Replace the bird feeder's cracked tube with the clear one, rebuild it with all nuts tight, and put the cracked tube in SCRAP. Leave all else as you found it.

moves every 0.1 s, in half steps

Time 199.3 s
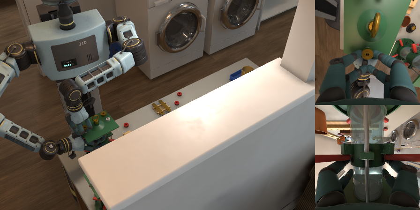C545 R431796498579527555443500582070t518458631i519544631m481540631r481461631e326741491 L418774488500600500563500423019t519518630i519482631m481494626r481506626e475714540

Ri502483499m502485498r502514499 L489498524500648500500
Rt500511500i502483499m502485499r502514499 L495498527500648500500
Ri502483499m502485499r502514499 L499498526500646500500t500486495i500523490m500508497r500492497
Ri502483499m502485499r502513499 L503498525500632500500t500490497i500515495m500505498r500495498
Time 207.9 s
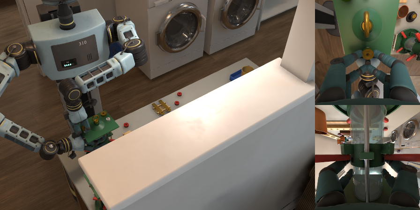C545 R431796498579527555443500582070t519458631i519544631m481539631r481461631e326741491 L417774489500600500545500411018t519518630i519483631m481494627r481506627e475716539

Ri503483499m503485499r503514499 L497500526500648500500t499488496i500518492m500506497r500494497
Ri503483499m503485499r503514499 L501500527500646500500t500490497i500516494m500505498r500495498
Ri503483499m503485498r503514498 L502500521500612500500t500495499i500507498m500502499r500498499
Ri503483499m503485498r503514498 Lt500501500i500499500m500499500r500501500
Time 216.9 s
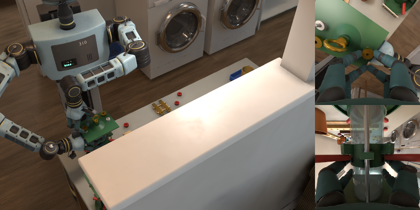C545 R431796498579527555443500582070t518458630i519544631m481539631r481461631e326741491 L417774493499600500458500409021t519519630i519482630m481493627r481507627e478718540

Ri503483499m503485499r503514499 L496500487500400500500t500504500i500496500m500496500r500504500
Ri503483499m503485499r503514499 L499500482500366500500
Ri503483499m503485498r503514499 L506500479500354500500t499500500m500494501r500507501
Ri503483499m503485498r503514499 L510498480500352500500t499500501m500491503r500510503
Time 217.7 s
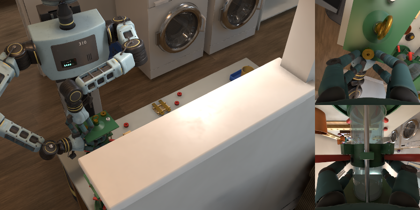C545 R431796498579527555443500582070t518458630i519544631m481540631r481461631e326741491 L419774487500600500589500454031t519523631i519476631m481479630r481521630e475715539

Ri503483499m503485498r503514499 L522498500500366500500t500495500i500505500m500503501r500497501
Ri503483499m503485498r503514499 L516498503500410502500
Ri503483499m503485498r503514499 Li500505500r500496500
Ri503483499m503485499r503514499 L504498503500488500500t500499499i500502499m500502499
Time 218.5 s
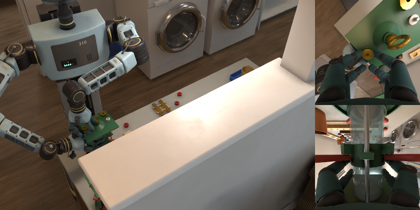C545 R431796498579527555443500582070t518458630i519544631m481540631r481461631e326741491 L420774487499600500599501486019t519518630i519482630m481493626r481507626e476714540

Ri503483499m503485498r503514498 L479498514498644500500t500487495i500521491m500509496r500490496
Ri503483499m503485498r503514498 L481498517500646500500r500492496
Ri503483499m503485498r503514498 L484498521500646500500t500485495i500522491m500510496r500490496
Ri503483499m503485498r503513499 L489498524500648500500
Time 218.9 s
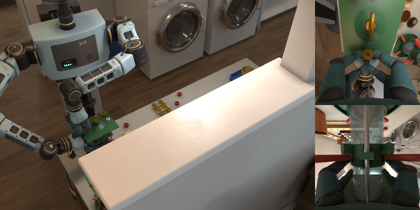C545 R431796498579527555443500582070t518458630i519544631m481540631r481461631e326741491 L417774489499600500555500416019t519518630i519483630m481494626r481506626e475717539

Ri503483499m503485498r503513499 L493498527498648500500
Ri503483499m503485499r503513499 L499498528498648500500
Ri503483499m503485499r503513499 L501498525500632500500t500486495i500521491m500508496r500492496
Ri503483499m503485499r503513499 L503498517500590500500t500487495i500519492m500507496r500493496
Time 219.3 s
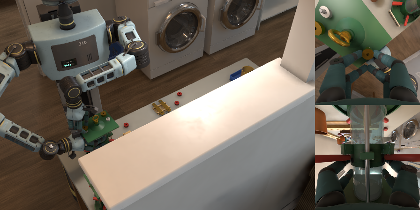C545 R431796498579527555443500582070t518458630i519544631m481540631r481461631e326741491 L417774493499600500473499404018t519518630i519483630m481494627r481506627e478718540

Ri503483499m503485498r503513499 Lt500488496i500518493m500506497r500494497
Ri503483499m503485498r503513499 Li500517493m500505498r500495498
Ri503483499m503485498r503513499
Ri503483499m503485499r503514499 Lt499489496m500504498r500496498
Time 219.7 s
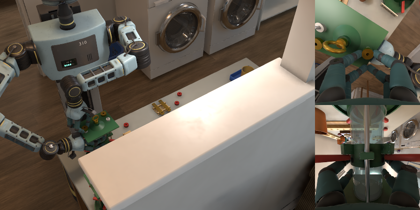C545 R431796498579527555443500582070t518458630i519544631m481539631r481461631e326741491 L417774493499600500454500411019t519518630i519483630m481494627r481506627e478719540

Ri503483499m503485499r503514499 Lt499491497i500514495m500504498r500496498
Ri503483499m503485499r503514499 Lt500496499i500507498m500502499r500498499
Ri503483499m503485498r503513499 L499498504500496500500t501500500i500499500m500499500r500501500
Ri503483499m503485498r503513499 L498498500500464500500t500503500i500498500m500497500r500503500
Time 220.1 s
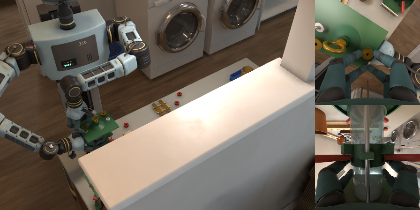C545 R431796498579527555443500582070t518458630i519544631m481540631r481461631e326741491 L417774493499600500454500411021t519519631i519482631m481493627r481507627e478718540

Ri503483499m503485498r503513499 L496498491500416500500t500504500i500496500m500496500r500504500
Ri503483499m503485499r503514499 L497498483500378500500t500506500i500494500m500490502r500511502e480484496
Rt500511500i503483499m503485499r503514499 L502500480500358500500t500504500i500496500m500488503r500512503e482486497
Ri503483499m503485499r503514499 L508498479500354500500t499501500m500489503r500511503
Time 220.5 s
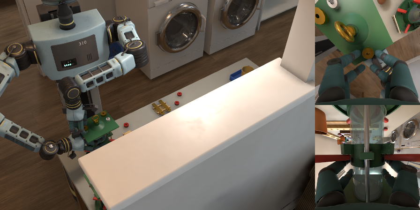C545 R431796498579527555443500582070t518458630i519544631m481540631r481461631e326741491 L416774491500600500512500401031t519524631i519477631m481485629r481515629e476717539

Ri503483499m503485498r503514499 L512500482500352500500m500492502r500508502
Ri503483499m503485498r503514499 L515498485500352500500
Ri503483499m503485498r503514499 L521498488500352500500m500497501r500503501
Ri503483499m503485499r503514499 L522498492500352500500
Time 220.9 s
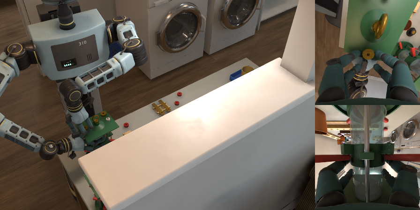C545 R431796498579527555443500582070t519458631i519544631m481539631r481461631e326741491 L418774488500600500584500445031t518524631i519476631m481477631r481523631e475715539

Ri503483499m503485499r503514499 L525500497500354500500t500499500i500502500m500501500r500499500
Ri503483499m503485499r503514499 L518500499500388500500t500496500i500504500m500504500r500495500
Ri503483499m503485498r503514499 L512498502500436500500i500504500
Ri503483499m503485498r503514499 Lt500496500i500504500m500504500r500495500
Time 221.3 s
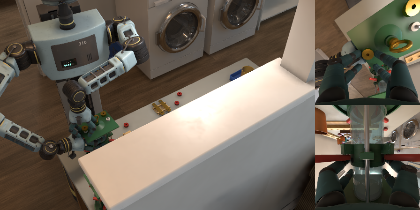C545 R431796498579527555443500582070t519458631i519544631m481540631r481461631e326741491 L421774487500600500599500511025t518521631i519479631m481480631r481520631e476713540

Ri503483499m503485498r503514499 L501498504500496502500t501500500i500501500m500501500r500499500
Ri503483499m503485498r503514498 L495500503500536500500t500495498i500508497m500508497r500492497
Ri503483499m503485499r503514499 L487500504500582500500t500489496i500517494m500516494r500484494
Ri503483499m503485499r503514499 L480500506498622500500t500485494i500523490m500522490r500479490
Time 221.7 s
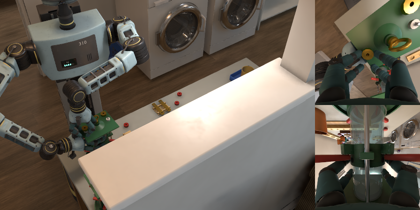C545 R431796498579527555443500582070t519458631i519544631m481539631r481461631e326741491 L421774487500600500600500495021t519519630i519482630m481487629r481512629e476714540

Ri503483499m503485499r503514499 L480498510498640500500m500516493
Ri503483499m503485498r503514498 L481498515500646500500t500485495i500523490m500511495r500489495
Ri503483499m503485498r503514498 L484498519500648500500
Ri503483499m503485498r503514499 L488498522500648500500
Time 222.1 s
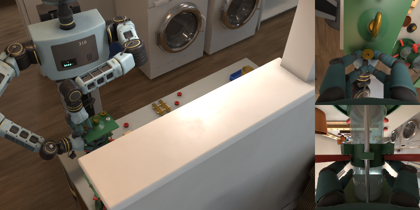C545 R431796498579527555443500582070t519458631i519544631m481539631r481461631e326741491 L417774488500600500563500423019t519518630i519483630m481494626r481505626e475716539

Ri503483499m503485498r503513499 L491498525500648500500
Ri503483499m503485498r503513499 L495498526500646500500
Ri503483499m503485499r503514499 L501498527500646500500t500486495i500520491m500509495r500491495
Ri503483499m503485499r503514499 L504498521500612500500t500494498i500509497m500504498r500496498
